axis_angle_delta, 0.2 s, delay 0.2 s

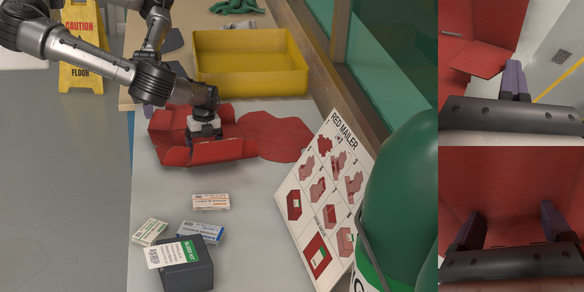R 519 -120 815, 0 0 -100, 98 21 0, 81. L 348 2 875, -1 0 -100, -98 -22 1, 0. Camera 413 -1868 1827, 8 86 -50, 100 -8 1

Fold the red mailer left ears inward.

right position: -0.3 0.0 -1.0; rotation: 0.10 -0.03 0.99 0.5; gripper: 8.2
left position: 3.7 0.9 1.7; rotation: 0.40 -0.85 0.34 0.3; gripper: 0.0
